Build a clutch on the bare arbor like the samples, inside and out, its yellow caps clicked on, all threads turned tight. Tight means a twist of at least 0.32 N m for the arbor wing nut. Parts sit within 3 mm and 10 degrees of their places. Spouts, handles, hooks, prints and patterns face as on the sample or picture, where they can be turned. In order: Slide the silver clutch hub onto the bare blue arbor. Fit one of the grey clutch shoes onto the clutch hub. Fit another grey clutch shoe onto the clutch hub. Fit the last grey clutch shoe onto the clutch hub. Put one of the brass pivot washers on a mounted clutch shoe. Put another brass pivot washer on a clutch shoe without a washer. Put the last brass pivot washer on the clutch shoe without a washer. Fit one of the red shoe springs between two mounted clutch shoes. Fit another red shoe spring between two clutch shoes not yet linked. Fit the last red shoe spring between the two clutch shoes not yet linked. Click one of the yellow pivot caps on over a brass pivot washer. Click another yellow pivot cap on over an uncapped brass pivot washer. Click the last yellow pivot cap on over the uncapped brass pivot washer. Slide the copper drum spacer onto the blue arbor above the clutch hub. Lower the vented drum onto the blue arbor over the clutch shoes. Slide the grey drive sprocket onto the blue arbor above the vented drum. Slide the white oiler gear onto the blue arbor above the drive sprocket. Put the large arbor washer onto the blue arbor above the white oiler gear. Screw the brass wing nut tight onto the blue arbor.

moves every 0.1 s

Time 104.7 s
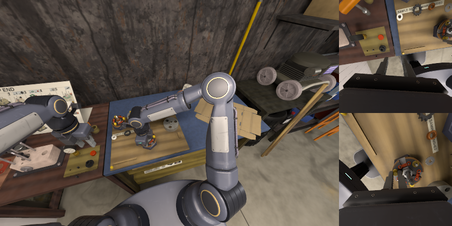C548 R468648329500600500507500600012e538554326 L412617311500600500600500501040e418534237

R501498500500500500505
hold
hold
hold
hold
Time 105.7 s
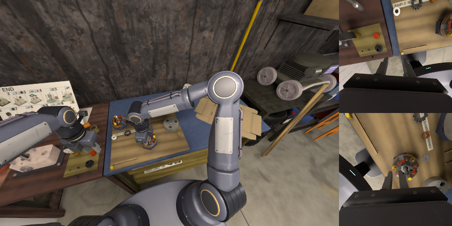C548 R470640329500600500509500600017e541552324 L416628307500600500600500498037e418534237

R524473505500510500500 L519547484500503500500
R535478508500515500523 L518547485500503500500
R541481509500517500500 L516545487500503500500
R541483509499517500500 L512540490
R540485509499517500500 L507529494501501500500
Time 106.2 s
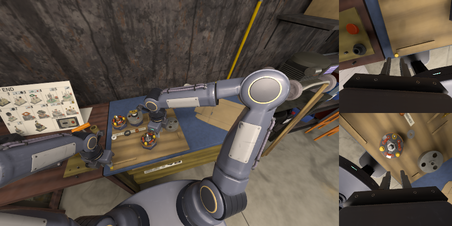C548 R489629334499600500537501593034e557544311 L424652301500600499600500494024e418534248

R540487509500517499500 L504519496
R541486509500518499500 L502510497
R541487509500518499500
R541488509500517500500
R540488510500517500500
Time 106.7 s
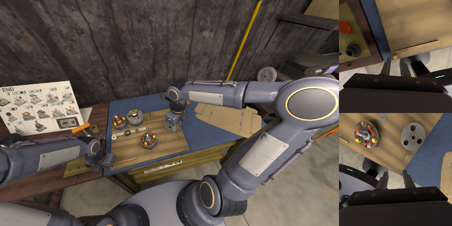C548 R511622340499600500565501576040e568538295 L425656300500600500600500494024e418535252

R540488510500517500500
R539489509500516499500
R536490508500515499500
R529492506500513500500
R523495505500510500500
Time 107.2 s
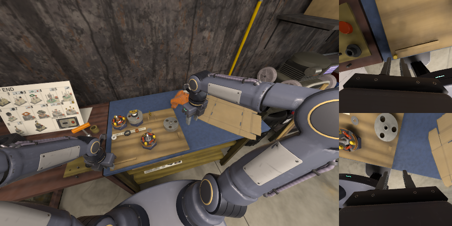C548 R530617345499600500584501555040e571536283 L424655300500600500600500494024e418535252

R514498503500506499500
R507499501
hold
hold
hold
L500505500500501500500
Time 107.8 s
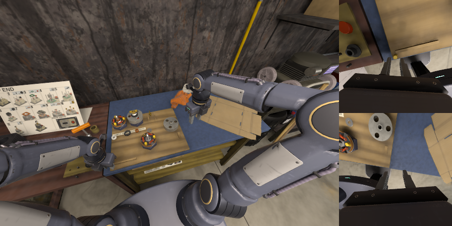C548 R532617345500600500586500552040e571535281 L425655300500600500600500494024e418535252

L500510500
L499511499
L500510499
L500506499
L500503499
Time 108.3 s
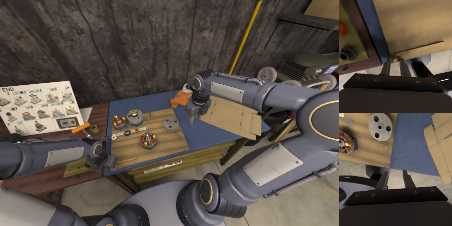C548 R532617345500600499585500552040e571535281 L424661300500600500600500493024e417536258

hold
hold
L500500499500500500476
hold
hold
hold
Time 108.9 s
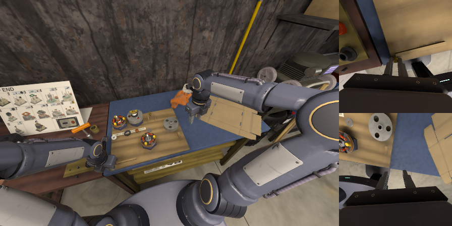C548 R532617345500600499585500552040e571535281 L424661300500600500600500493012e417537259

hold
hold
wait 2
L500494499
L501488500500501500500
L507484506500502500500
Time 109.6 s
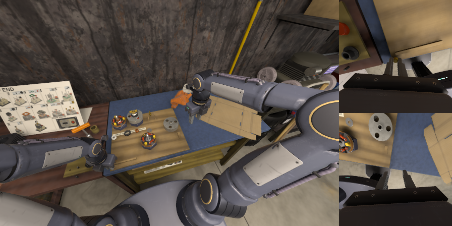C548 R532617345500600499585500552040e571535281 L425658301500600500600500492012e417536256

L514483514500503500500
L522483523500505500500
L528484530500508500500
R500499499 L531485534500509500500
L532486534500508499500
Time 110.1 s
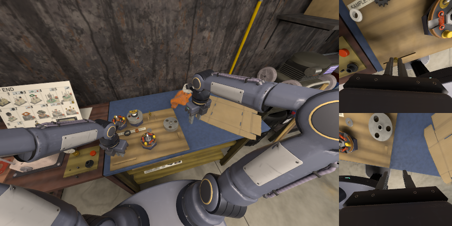C548 R532617345500600499585500552040e571535281 L438649316499600499598500480012e421536261

L532486533501508499500
L533486534501509500500
L532487534500509500500
L532487535500508500500
L528489531501507500500
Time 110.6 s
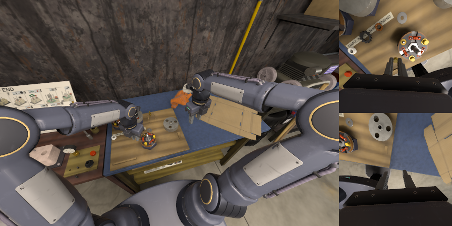C548 R532617345500600500585500552040e571535281 L456642335500600499594500465012e428539275

L524492525501506500500
L518494518500505499500
L511497512500503499500
L505499505
hold
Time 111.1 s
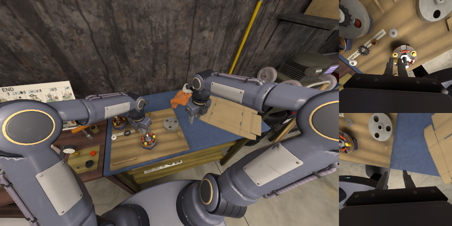C548 R532617345500600499585500552040e571535281 L463640342500600499591500459012e432542282

hold
hold
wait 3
L498508499
L498517500
L499515499
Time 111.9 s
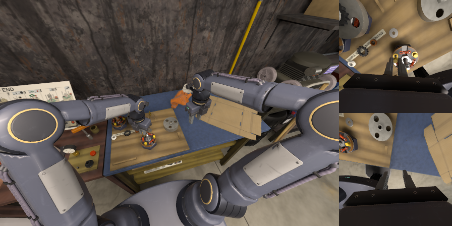C548 R532617345500600499585500552040e571535281 L462644343500600499591499459012e432543284

L499508499
L499505499
L500505499
L499506499
L499505499
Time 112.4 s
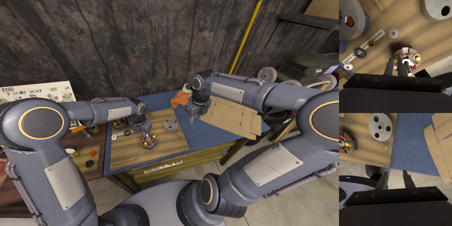C548 R532617345500600499585500552040e571535281 L462648343500600499591499459012e433544285

L499506499
L500508499
L500508498
L499510498
hold
hold
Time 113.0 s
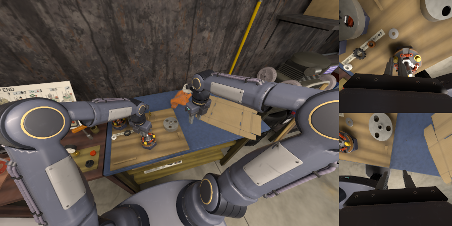C548 R532617345500600500585500552040e571536282 L462649343501600500591500459012e433545286

L499504498
L499499498499500501510
L499498498500500501505
hold
hold
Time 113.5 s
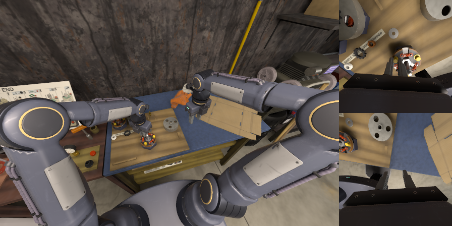C548 R532617345500600499585500552040e571535281 L462648343500600500591500459014e433544285

hold
hold
L501498499
L500491499
L499484501
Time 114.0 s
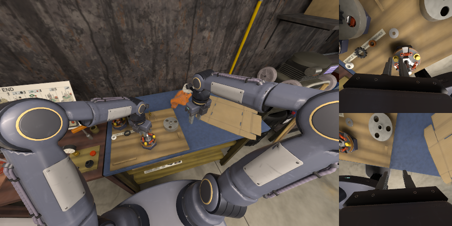C548 R532617345500600499585500552040e571535281 L462646343500600500591500459017e433544284

L492483507500498500500
L484487515500495500517
L476500523500492500500
L472514527500491500500
L474524525500492500500
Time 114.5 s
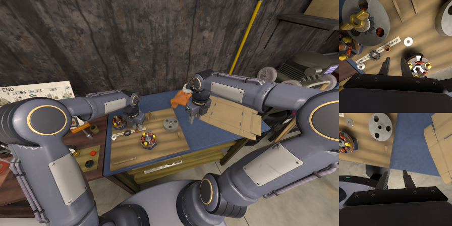C548 R532617345500600499585500552040e571535281 L451646354500600499595500470034e431547288

L479526519500493500500
L488523511
L495516504501498500500
L498508501
hold
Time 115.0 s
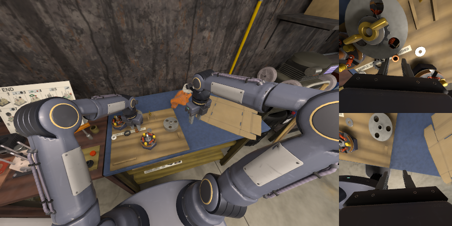C548 R532617345500600499585500552040e571535281 L447655358500600500597500476034e430553295

hold
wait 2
L500504499
L500508499
L500510499
L500508499
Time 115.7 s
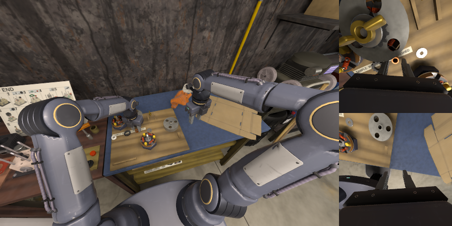C548 R532617345500600499585500552040e571535281 L447658358500600500597500475034e430554296

L499505499
L499502499
L500501498
hold
L500499499
L500499499500500500486
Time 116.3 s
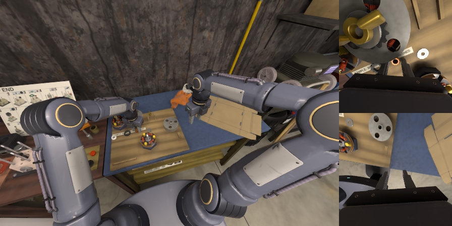C548 R532617345500600499585500552040e571535281 L447660358500600500597500475034e430554297

hold
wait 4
L499499499500500500497
hold
hold
hold
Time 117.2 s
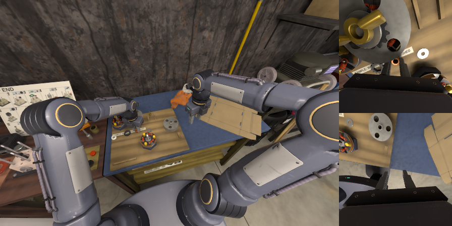C548 R532617345500600499585500552040e571535281 L447660358500600500597500475022e430554297

L500494499
L501487499
L504479496
L509473491
L517468483
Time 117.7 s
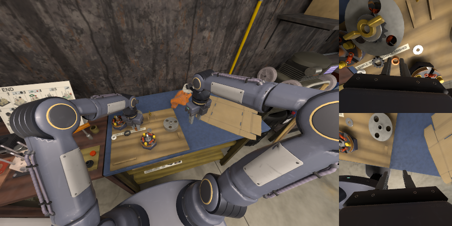C548 R532617345500600499585500552040e571535281 L449651356500600500597500476022e430550293

L524466476
L528466472
L529469471
L528474472
L524480476
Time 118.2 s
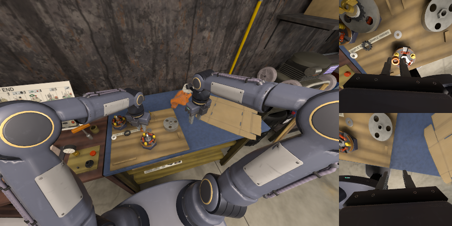C548 R532617345500600499585500552040e571535281 L463635343500600500597500475022e434540279

L518489481
L512497487
L506500494
hold
hold
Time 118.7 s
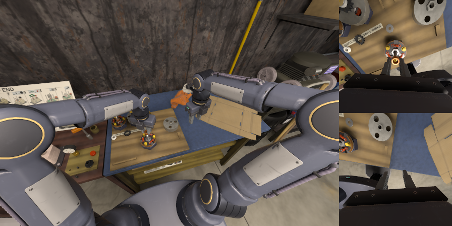C548 R532617345500600499585500552040e571535281 L469632337500600500597500476022e435538276

hold
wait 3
L499508498
L500515498
L500514499
L499508499
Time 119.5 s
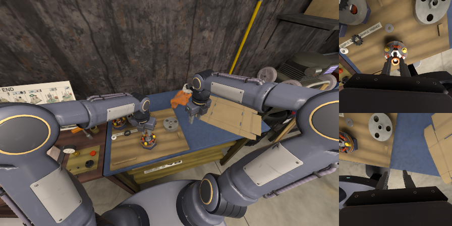C548 R532617345500600499585500552040e571535281 L469637337500600500597500475022e436539278

L499507498
L500508499
L500509499
L499509499
L499509499
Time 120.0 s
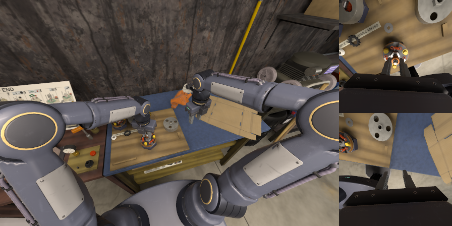C548 R532617345500600499585500552040e571535281 L469642337500600500597500475022e436540280

L500509499
L500509499
L499509498
L499506499
L500503499
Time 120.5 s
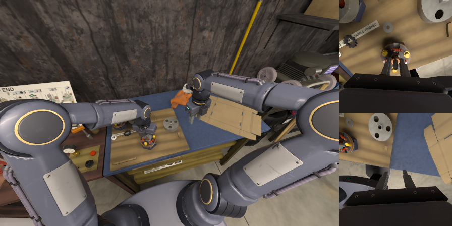C548 R532617345500600499585500552040e571535281 L469647337500600500597500476022e437542282

hold
hold
L500499499
hold
hold
hold
L499499499500500500505
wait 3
L500500499
hold
hold
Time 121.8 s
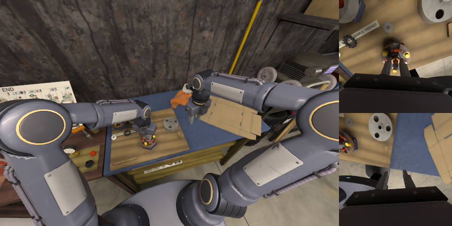C548 R532617345500600499585500552040e571535281 L469647337500600499597500476022e437542283

hold
hold
hold
R497502501500501500500 L500496499
R492507505 L500489499
R485514511501502500494 L499482498
